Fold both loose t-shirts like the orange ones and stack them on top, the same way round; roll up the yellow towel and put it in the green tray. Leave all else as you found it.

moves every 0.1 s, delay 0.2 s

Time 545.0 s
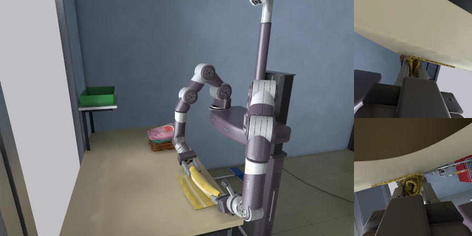C518 R522655494534544417594491534043e516562548 L542655447466544583409507459023e568563414

hold
R500500501500500500497
hold
R500499501500500500497
hold
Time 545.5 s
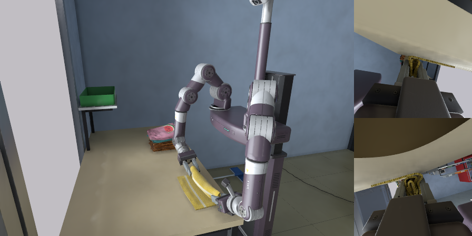C518 R523655494535544417594491534037e516562548 L542655447466544583409507459023e568563414

R501499501500500500497
hold
R501500501500500500497
hold
R500500501500500500497
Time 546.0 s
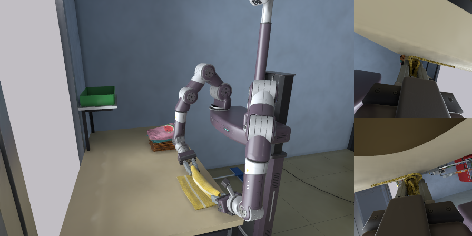C518 R523655494535544417594490534031e516562548 L542655447466544583409507459023e568563414

hold
R500499501500500501497
hold
R501499501500500500497
hold
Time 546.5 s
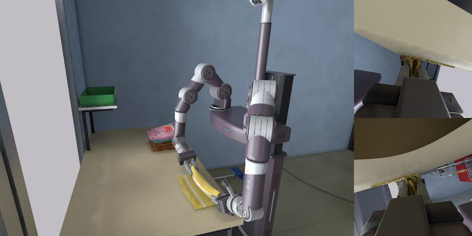C518 R522655494535544417594491534025e516562548 L542655447466544583409507459023e568563414

R500500501500500500497
hold
hold
hold
hold
R498489500497500499500 L498488500503499500500
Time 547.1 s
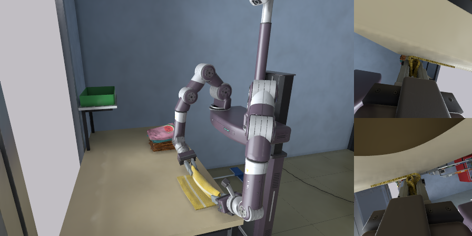C518 R522655494535544417594490534022e516562548 L542655447466544583409507459023e568563414

R496478499495501497500 L495477499506499500500
R495474498494501495497 L494473499507499499500
R494473498494501494500 L494473499508498499500
R492475497495502493500 L493476498509498498500
R492479497496502491500 L492479497510498497500
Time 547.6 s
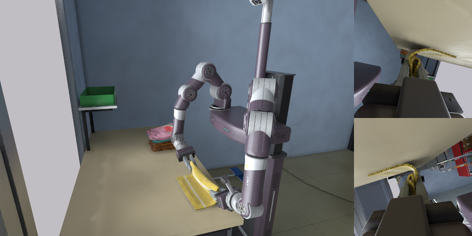C518 R521646493536536414593488534020e516559549 L540646447465537586410512458023e568559414

R491480496496502490500 L491480497511498496500
R491481497495502490500 L491480497511498496497
R491481497495502490500 L491480497511498496500
R491480497496502489500 L491480497511498496500
R491480497496502489500 L491480497510498496497
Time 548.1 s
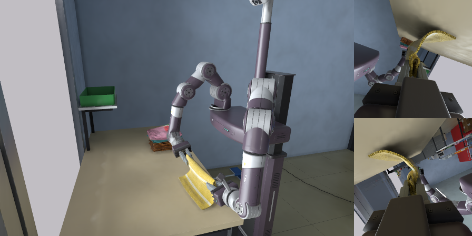C518 R516635491538523410591475532020e513556550 L535635445463523590413525458021e566557413

R491482498497502487500 L492482497511498493500
R494489499506504474500 L495488498515496478500
R498495501516506460500 L498495500518494462500
R501498502520506454500 L501499501520494454500
R501499502521506452500 L501499500521494452497
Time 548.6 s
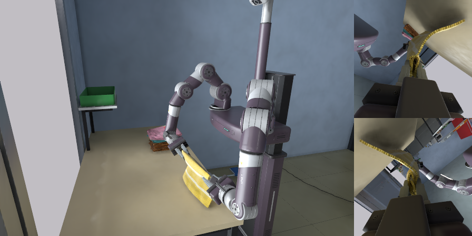C518 R511627489538513408574436522019e510555549 L531627443462513592432563463019e563556412

R500499501521507452497 L501499500521494452500
R500499501521507452500 L501499500520494452500
R501499502521506453500 L501499501520494452500
R501499502521506453500 L501499501520493452500
R500499502521507453500 L501499501520493452500
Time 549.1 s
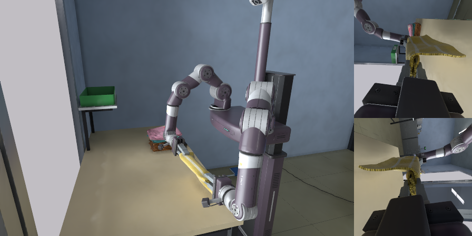C518 R511627489538512408503401488018e506554548 L531627443463512592505599489018e563556411

R500500502521507452500 L501499500520494452500
R500499502521506452500 L501499500520494452500
R500499502521506452500 L500499500520494452500
R500499502522506453500 L501499501520494452500
R501500502522506453500 L501499501520494452500
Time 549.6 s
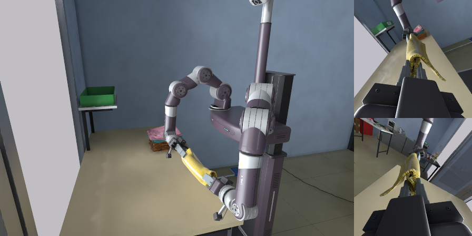C518 R511627489538512408425446462018e502553547 L531627443462512592580554526018e562555409

R501499501521506453500 L501499501521494452500
R501499501521507452500 L501499500521494452500
R500499502521507452500 L501499500520494452500
R500499502521506453500 L501499501520494452500
R500499502521506453500 L500499501520494452500
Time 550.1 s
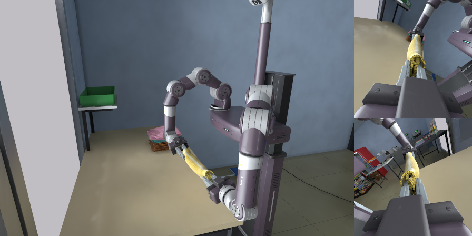C518 R511627489538512408413540469018e499552546 L531627443462512592583461539018e562555408

R501500502521506453500 L501499501520494452500
R501500501521506452500 L501499501520494452500
R500499501520506455500 L501499501519494456500
R501499502512504472500 L501499501512496472500
R501499502504501490500 L501499501505499490500
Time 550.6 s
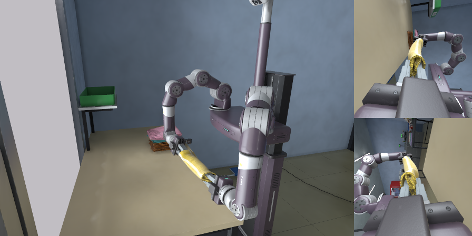C518 R511627489538512408479598504018e497552545 L531627443462513592513403519018e561554407

hold
R500499501 L500499501500500500500
hold
hold
hold
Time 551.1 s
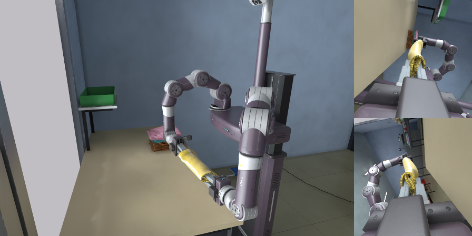C518 R511627489539512409495599511018e496552545 L531627443462512592496401511018e561555407

R501509501505501499500 L501508501497500496500
R501518501510501498500 L501518501494499492500
R501522501512501498500 L500522501493499490500
R500522501512501499500 L500522501493499490500
R500522501512502499500 L501522502493498490500
R501522501512502499500 L501522502493498490500
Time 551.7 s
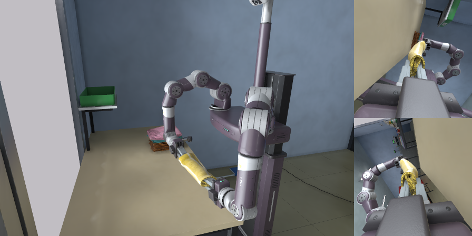C518 R511634489538521410498597522018e496553544 L531634443463522590487403518018e560555407

R503519502510501500500 L502519502493498492500
R504516503508501501500 L503516502493499495500
R504515503507501502500 L504515502493500496500
R504516503508501502500 L505515502493500496500
R504515503508501502500 L505515503493499496500
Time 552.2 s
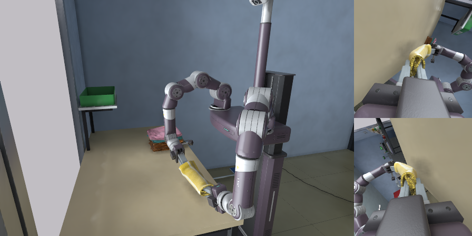C518 R512645489536537415500592540018e497555541 L531645443464537586472408528018e559557408

R503514503507501502500 L504514502494499496500
R502508502 L502508501496500497500
L501502501
R501500502501500500500
hold
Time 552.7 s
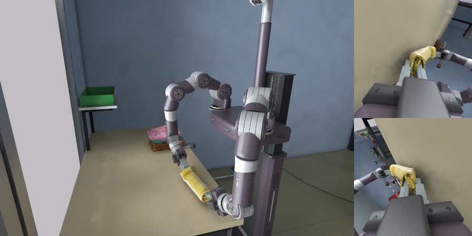C518 R514653490534548419498587550018e498556539 L533653444467548581466414537018e559557409

R500499501500500501509
R500499501
hold
hold
hold
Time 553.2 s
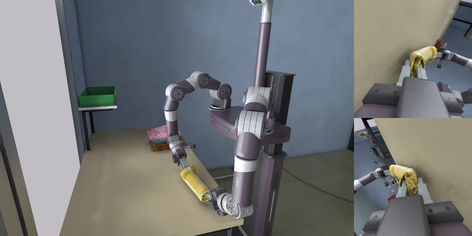C518 R514653490533548419497586550027e498556539 L533653444467548581466414537018e559557409

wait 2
R500499502
R500499503
R498498507501500500500
R496497512
R495496514501500500500
R495496514
R495497514501500501500
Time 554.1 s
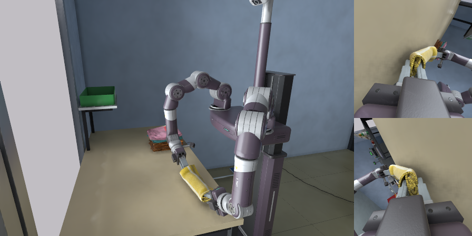C518 R513652492533549419497586551027e497555541 L533653444467548581466414537018e559557409

R495497514
R495497514501499500500
R495497513501500500500
R497498508
hold
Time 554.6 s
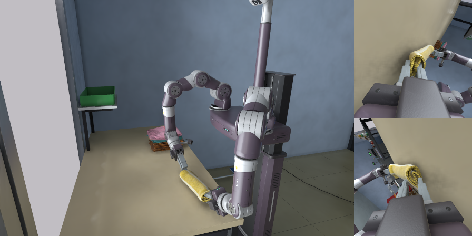C518 R510651500533551420497585553027e495553548 L533653444467548581466414538018e559557409

hold
R500489501501499501500
R499478502502499501503
R500474502502500501500
R500476501502500502506
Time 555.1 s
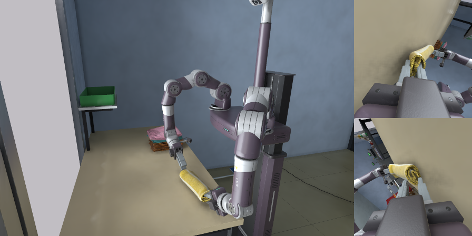C518 R509649502533552421496584554027e495550549 L533653444467548581466414538018e559557409

R499484499500498508500
R498493496498497514508
R499497495497496518500
R499497496498495519500
R499496496499495518500
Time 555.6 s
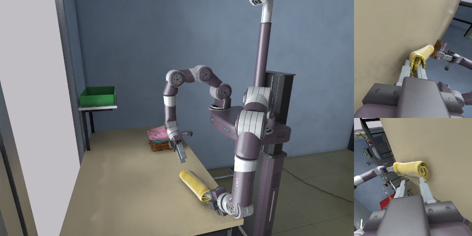C518 R508639501528557423485582555035e499538548 L533653444467548581466414538018e559557409

R499496496499495518505
R499497496500495518500
R499497496500495518500
R499496496501494518500
R499497496502494518505
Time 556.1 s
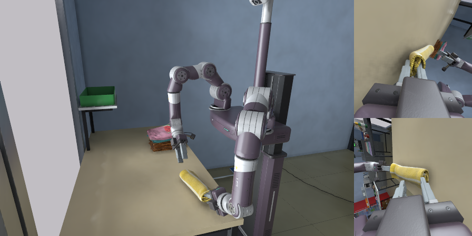C518 R507638498514563424453572551040e504533545 L533653444467548581466414538018e559557409

R499497495502494518500
R499497495502494518500
R499496496503493517500
R499496496503493517505
R499497496504493517500
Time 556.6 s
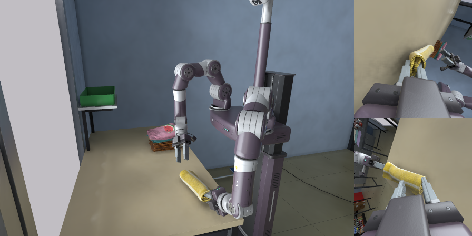C518 R506637495500569427426549546045e512528540 L533653444467548581466414538018e559557409

R499497496505492517503
R499496496505492517500
R499496496505492516500
R499497496506492515500
R499497496507492515505
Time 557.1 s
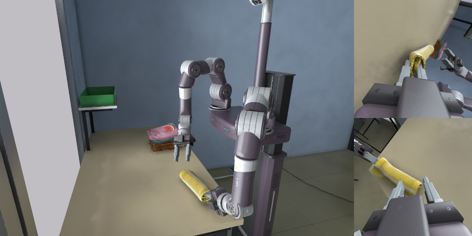C518 R505635492488573432409519537053e520525537 L533653444467548581466414538018e559557409

R499497496507491515500
R498496495507490515500
R498497496508490514500
R499497496509490514505
R499496496509490513500
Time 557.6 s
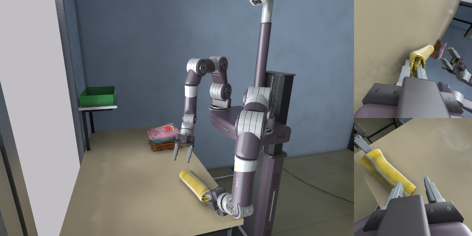C518 R504634489477576439403488522058e527522534 L533653444467548581466414538018e559557409

R499496496509490512500
R499497495509489512500
R499497496510489511505
R499497496510488510500
R498496496510487510500
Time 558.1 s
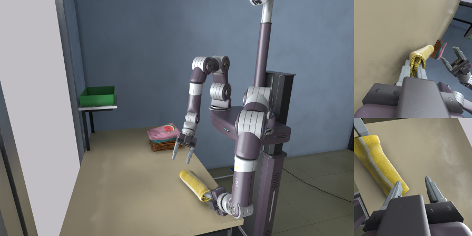C518 R503632486470580448407464498063e534520532 L533653444467548581466414538018e559557409

R499496496510487509500
R500497495510488507506
R507498493509493501500
R514500492508498494504
R517502491507501491500
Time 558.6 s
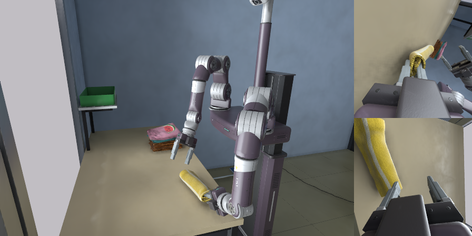C518 R502631483468584456418452469074e537518530 L533653444467548581466414538018e559557409

R518503490507501491504
R518504490507501491500
R518506490508502492504
R519507490509502492500
R519508490510501493504
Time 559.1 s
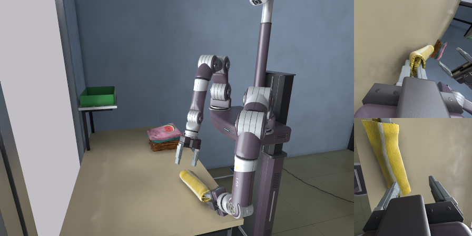C518 R510633478481593469412469463082e539518524 L533653444467548581466414538018e559557409

R518510490511501493500
R518512491512501493504
R518513491512501493500
R517513491512500494500
R510508495507500496500
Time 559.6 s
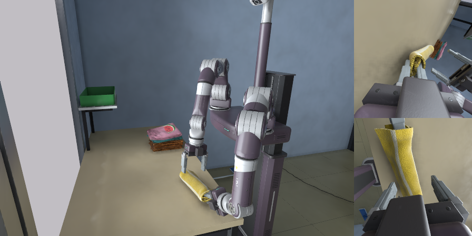C518 R521639471495599491408492462094e541526512 L533653444467548581466414538018e559557409

R504502499
R501499501
hold
R500501501
R500507501
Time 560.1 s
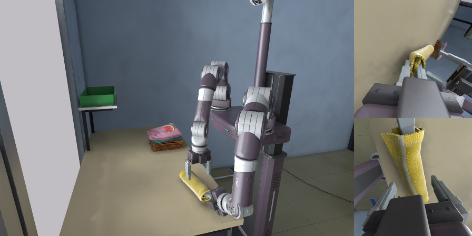C518 R524642469500600500408500462094e541530508 L533653444467548581466414538018e559557409

R501514501
R501519502
R501519501
R501518501
R502518502
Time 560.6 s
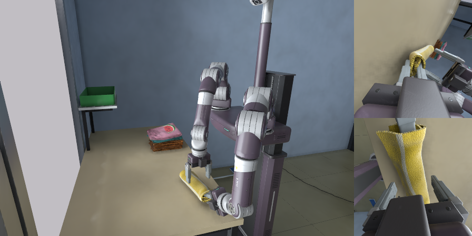C518 R524649469500600500408500462094e540536506 L533653444467548581466414538018e559557409

R501519502
R501517501
R501510501
hold
hold
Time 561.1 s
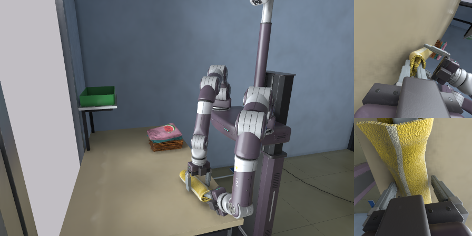C518 R525658469500600500408500462094e540542504 L533653444467548581466414538018e559557409

hold
hold
R500499501500500500497
hold
R500499501500500500497
hold
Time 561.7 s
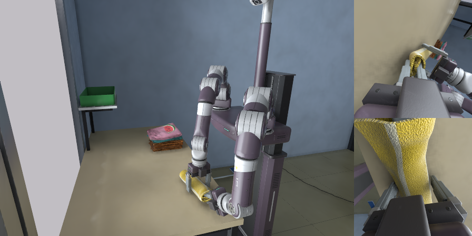C518 R525659469500600500408500462091e540543504 L533653444467548581466414538018e559557409

R500499501500500500497
hold
R501499501500500500497
hold
R501499501500500500497
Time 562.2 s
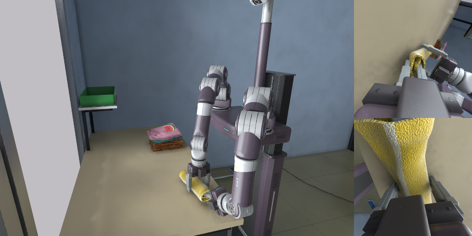C518 R525659469500600500408500462085e540543504 L533653444467548581466414538018e559557409

hold
R500499501500500501497
hold
R501500501500500500497
hold
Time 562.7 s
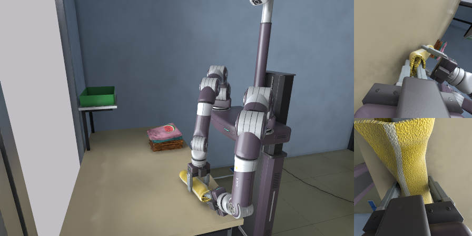C518 R525659469500600500408500462076e540543504 L533653444467548581466414538018e559557409

R500499501500500500497
hold
hold
R501499501499500500497
hold
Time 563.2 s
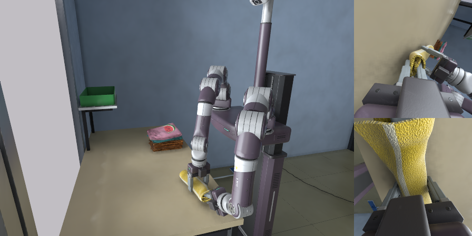C518 R525659469500600500408500462070e540543504 L533653444467548581466414538018e559557409

R500499501500500500497
hold
R501499501500500500497
R501499501
R501499501500500500497
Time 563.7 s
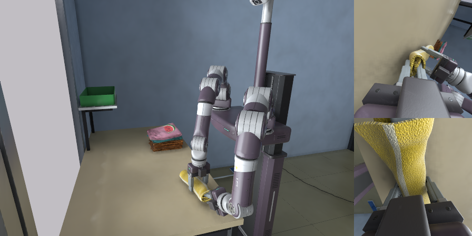C518 R524659469500600500408500462061e540543504 L533653444467548581466414538018e559557409

hold
R500499501500500500497
hold
R501499501500500500497
hold
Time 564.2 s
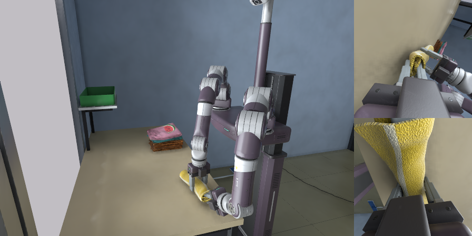C518 R525659469500600500408500462055e540543504 L533653444467548581466414538018e559557409

R501500501500500500497
hold
R500499501
R500499501499500500497
hold
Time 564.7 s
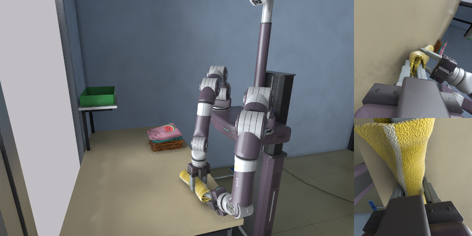C518 R525659469500600500408500462049e540543504 L533653444467548581466414538018e559557409

R501499502500500500497
hold
R501499501500500500497
hold
R500499501500500500497
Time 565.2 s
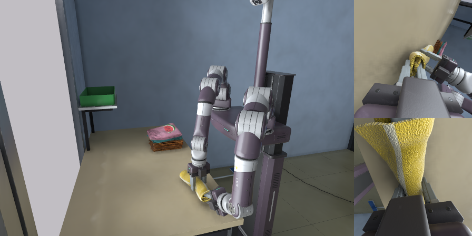C518 R525659469500600500408500462044e540543504 L533653444467548581466414538018e559557409

hold
R501499501500500500497
hold
R501500501500500500497
hold
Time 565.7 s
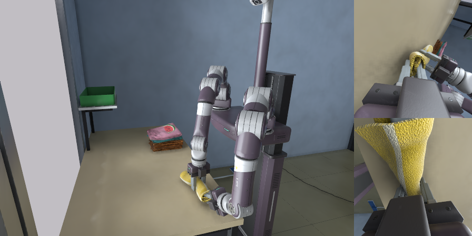C518 R525659469500600500408500462036e540543504 L533653444467548581466414538018e559557409

R500499501500500500497
hold
R500499501499500500497
hold
hold
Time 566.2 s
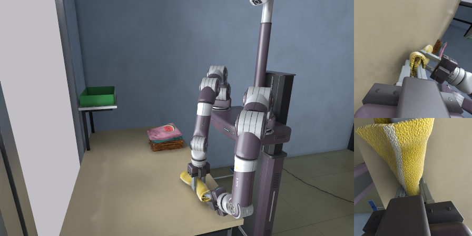C518 R525659469500600500408500462031e540543504 L533653444467548581466414538018e559557409

L501499501500500500510
hold
hold
hold
hold
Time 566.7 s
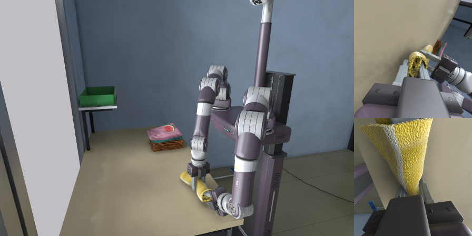C518 R524659469500600500408500462031e539543504 L533653444467548581466414537028e559557409

hold
L500499500
hold
L501499500
L504498495499500500500
L506497490
L507496487499500499500
L507496486499500499500
